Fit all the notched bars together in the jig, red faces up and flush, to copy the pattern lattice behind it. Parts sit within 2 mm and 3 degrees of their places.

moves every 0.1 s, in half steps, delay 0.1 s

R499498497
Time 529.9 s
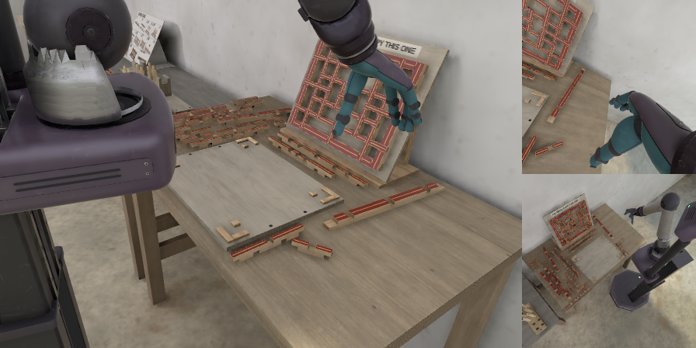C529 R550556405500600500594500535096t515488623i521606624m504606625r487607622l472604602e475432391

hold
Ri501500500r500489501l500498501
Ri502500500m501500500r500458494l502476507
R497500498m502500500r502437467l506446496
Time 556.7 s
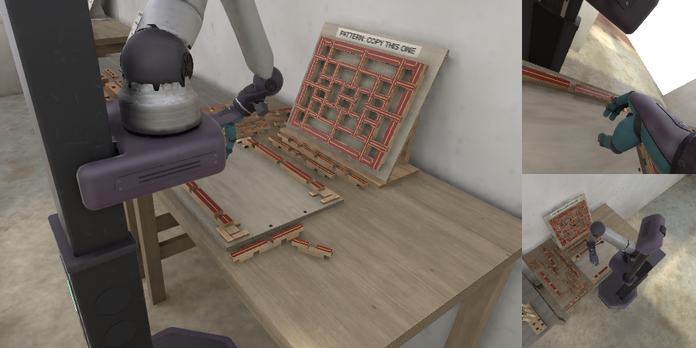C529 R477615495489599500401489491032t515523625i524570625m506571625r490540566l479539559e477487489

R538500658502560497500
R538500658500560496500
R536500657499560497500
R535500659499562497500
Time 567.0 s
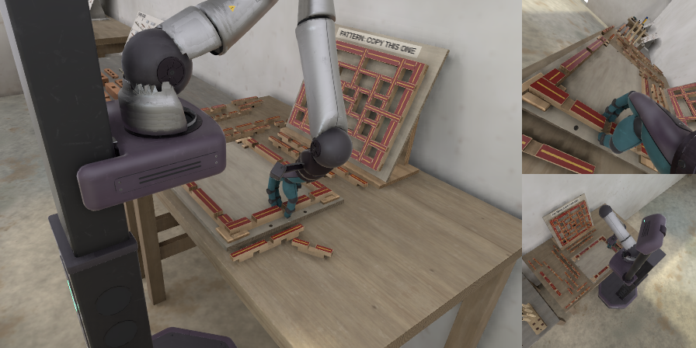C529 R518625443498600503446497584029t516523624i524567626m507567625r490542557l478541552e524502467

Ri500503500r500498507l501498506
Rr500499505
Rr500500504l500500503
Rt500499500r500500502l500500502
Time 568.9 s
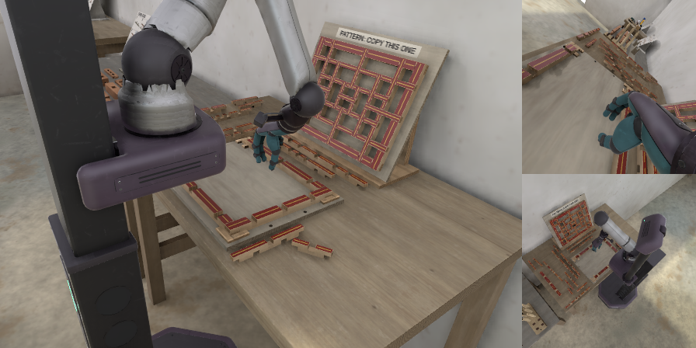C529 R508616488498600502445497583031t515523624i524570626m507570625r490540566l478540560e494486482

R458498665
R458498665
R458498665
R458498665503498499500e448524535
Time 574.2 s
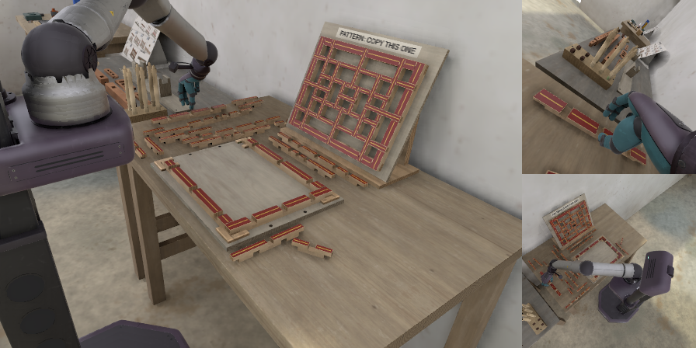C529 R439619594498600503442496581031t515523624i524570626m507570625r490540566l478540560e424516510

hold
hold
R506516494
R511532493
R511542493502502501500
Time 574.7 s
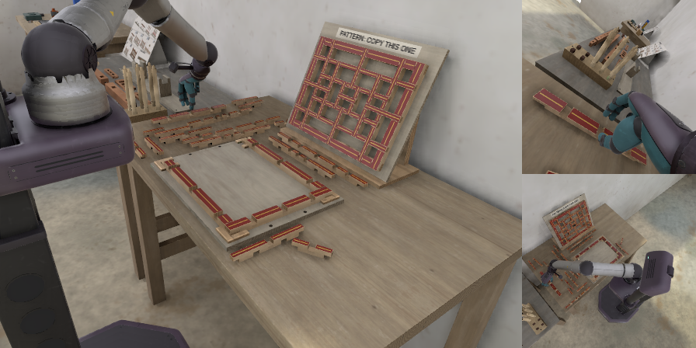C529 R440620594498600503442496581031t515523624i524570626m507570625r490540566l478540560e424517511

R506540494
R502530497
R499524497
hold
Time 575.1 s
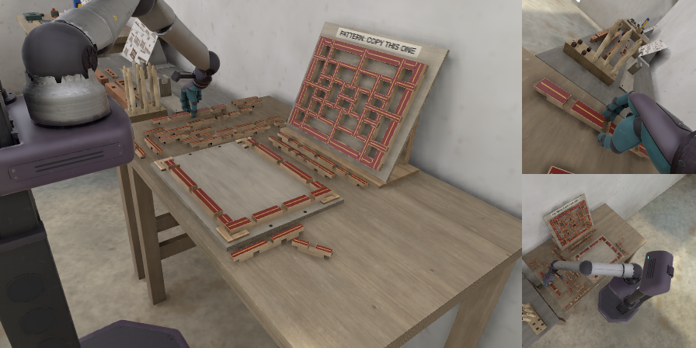C529 R441627593497600503443496582031t515523624i524570626m507570625r490540566l478540560e426522511

R499506497t500505500i500494500m500495500
Rt500505500
Ri500494500m500495500
Rt500506500i500493500m500495500
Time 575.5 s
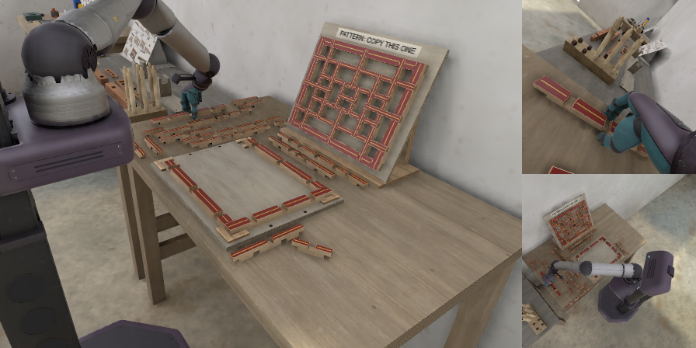C529 R441628593497600503443496582026t515524625i524565626m507566625r490540566l478540560e427523512

Ri499493499m500495500
Rt499507499i499495499m500495500
Rt500503499i499499499m500495500
Rt500509498i499496499m499499499
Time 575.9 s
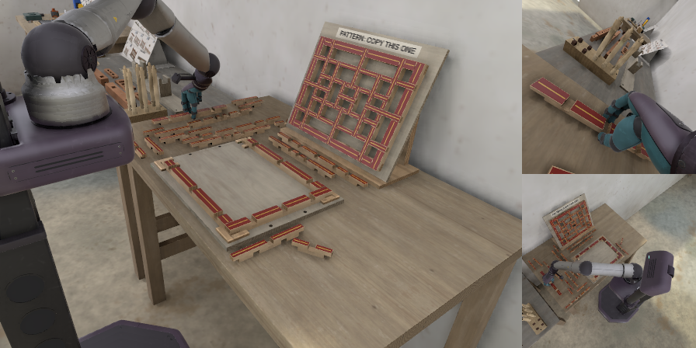C529 R441628593497600503443496582021t515524625i524560626m507560626r490540566l478540560e427523512

Rt501516496i499493498m499496497r500500498l501500498
Rt501523494i499490497m499493496r500500497
R499500497t502523494r500500497l501500497
R497478498i498490497r500500497
R500452493t501522494r500500497l500500498
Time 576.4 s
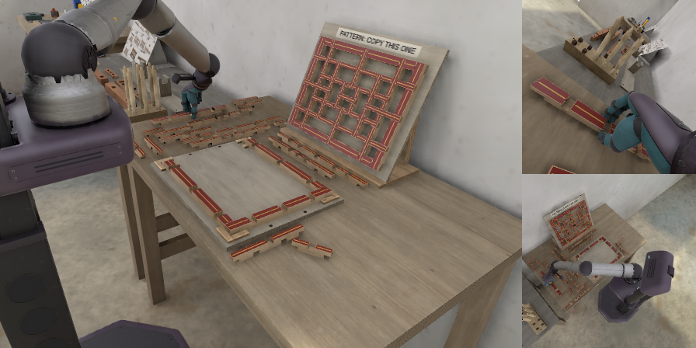C529 R441628593497600503443496582019t515526625i524560626m506560625r490540563l479540557e426522512

R510426462i498489496m500492497r500500497l500500498
R525418424503500502500r500500497l500500498
R538438386503500502500
R546466360505500503500m499491496r500501497l500501498
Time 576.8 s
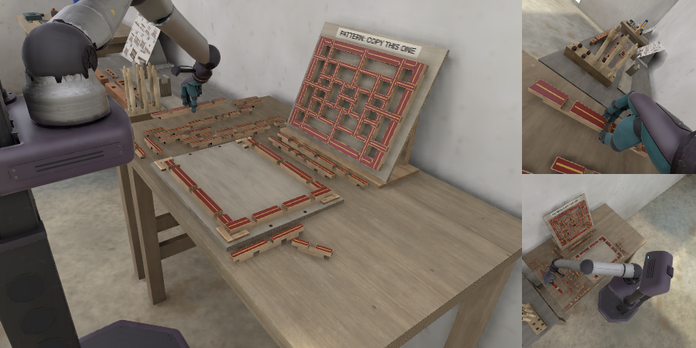C529 R443617586497600504443495582018t514527625i524560626m507561625r490540559l479540554e427507507

R549486346
R551496343502500504500
R552498341502500504500t503521494r499501499l500501498
R551498340504500505500
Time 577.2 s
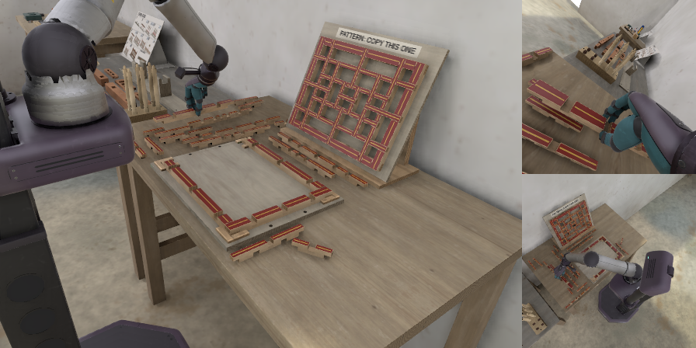C529 R452615562496600507443492582018t514527625i524560626m506561625r490541557l479541552e434495500

R551498340504500505500
R550498342504500505500r500502499
R548502348502500504500
R547508359502500504500
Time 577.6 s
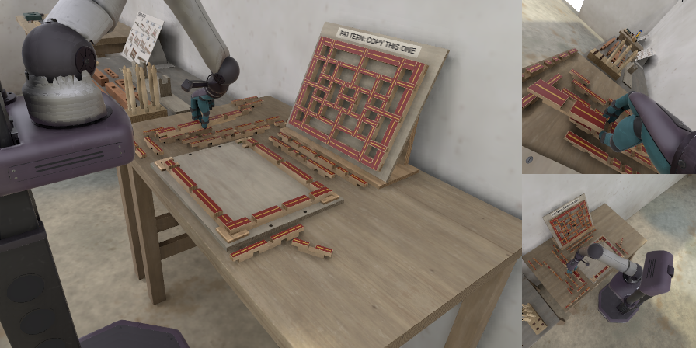C529 R459615539494599510443488582018t514527625i524560626m506561625r490542556l478542551e441491495

R538514386
R527516416501500503500
R515512451
R508508474
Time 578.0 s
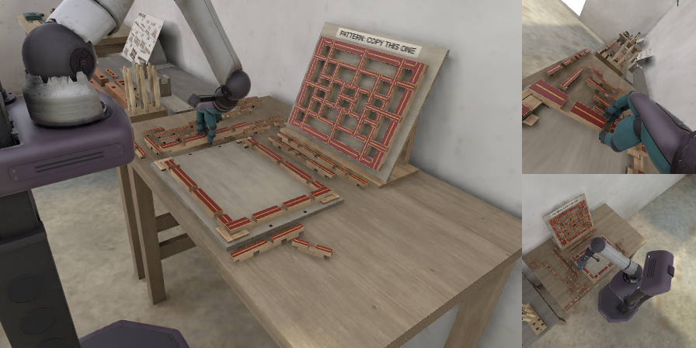C529 R466617518492599511444486582018t514527625i524560626m506561625r490543556l478542551e452491491

hold
hold
R499500497
hold
Rt504521494
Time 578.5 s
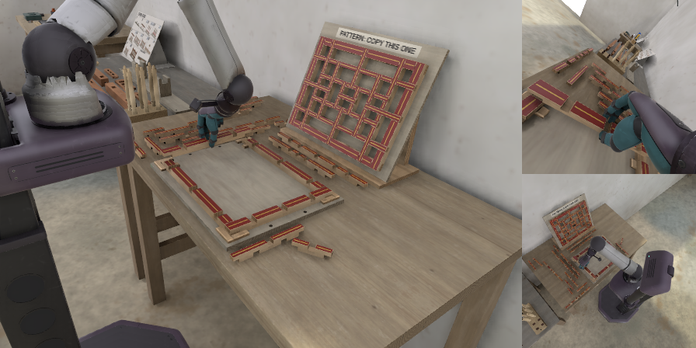C529 R467618516492599511444486582018t514527625i524560626m506561625r490543556l478542551e452491491

hold
hold
hold
hold
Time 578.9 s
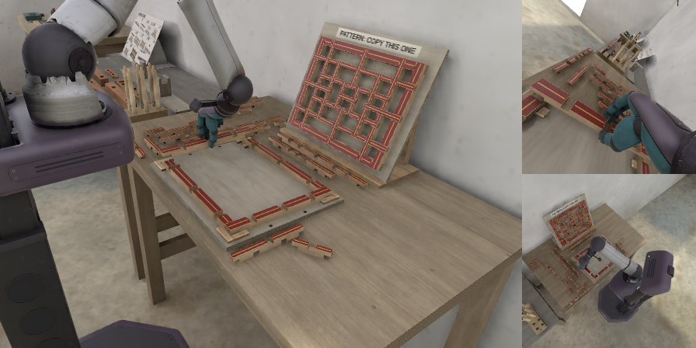C529 R467618516492599511444486582018t516527625i524560626m506561625r490543556l478542551e452492491

hold
R498498499
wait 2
R499506502502502501500
R498514503
R498520503
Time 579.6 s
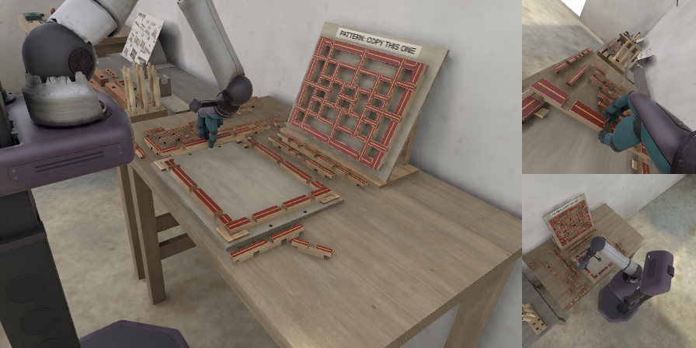C529 R467619517491599511445486582018t516527625i524560626m506561625r490543556l478542551e453492491

R499520502
R500516500
R499512497
R501508494
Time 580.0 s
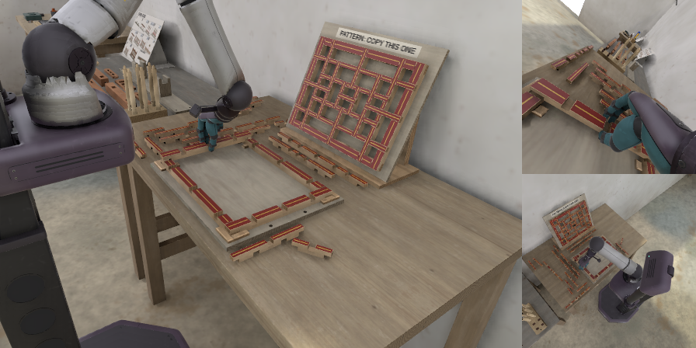C529 R467622517491599512445486582018t516527625i524560626m506561625r490543556l478542551e454495492

R502504492
R504500493
R504500493
R500500496493500496500
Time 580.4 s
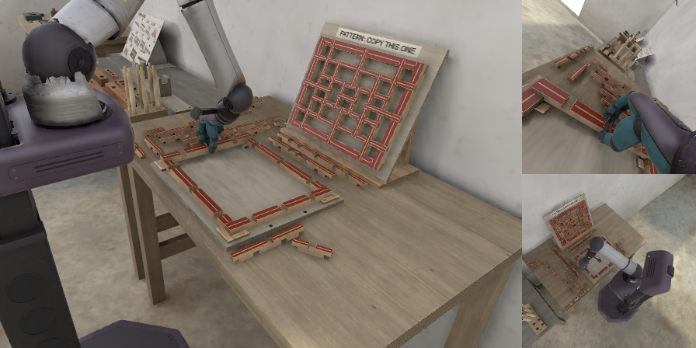C529 R467623517491599512445486582018t516527625i524560626m506561625r490543556l478542551e455496492

R498502499489500491500
R496504502485500489500
R496508502489500491500e469500517
R497508501
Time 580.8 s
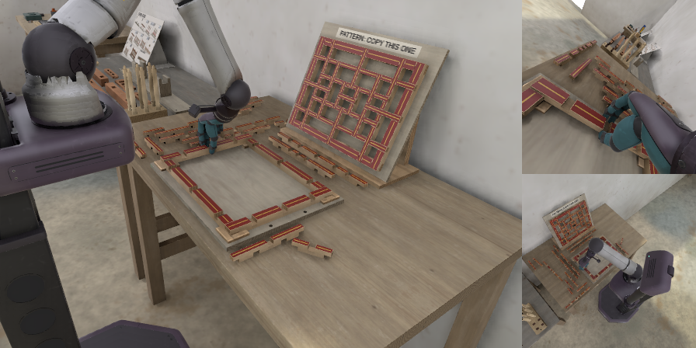C529 R467624517496600505444494583018t516527625i524560626m506560625r490543556l478542551e451495494

R498508499497500498500
hold
R498502499t501516496i498491497m500494497
Rt500505499i499497499m500498499
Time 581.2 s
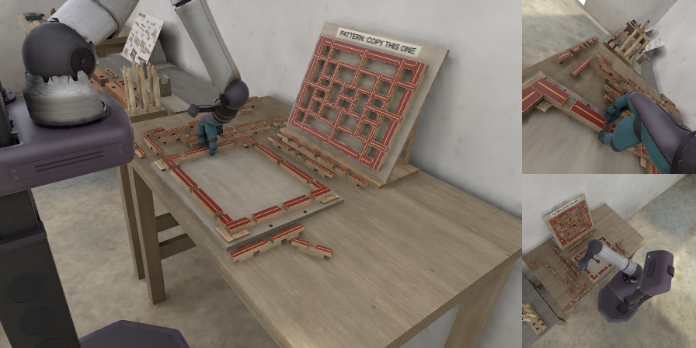C529 R467625517497600503444496583019t515526625i524560626m506561625r490543556l478542551e450496495

Rt500499500i500501500m500501500
R499500497t500497500i500503500m500503500
Rt500496500i500505500m500505500
Rt500495499i500510499m500508500r500498504l500499504
Ri500507500l500499503
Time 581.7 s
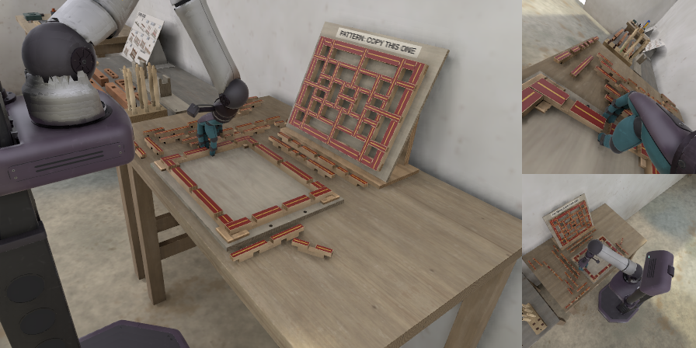C529 R467625517497600503444496583029t515522625i524566625m506566625r490543557l478541552e449496495

Rr500498506l501498505
Rt500499500l500500503
Rr500500504l500500503
Rr500500502l500500503
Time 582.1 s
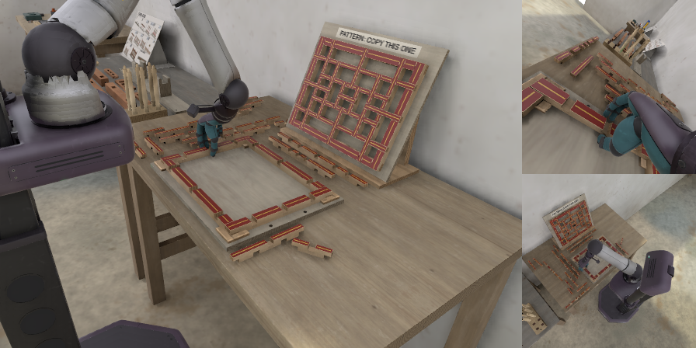C529 R467625517497600503444496583035t515520624i524570626m506570625r490541562l478540556e450496495

Rt500501501r500500502l500500502
Rr500500502l501500501
Rt499501500l501500501
Rt499501500r500499501
R499488497t500506500i500495500m500496501l500499501
R501466498
R506450517t500506500m500496500
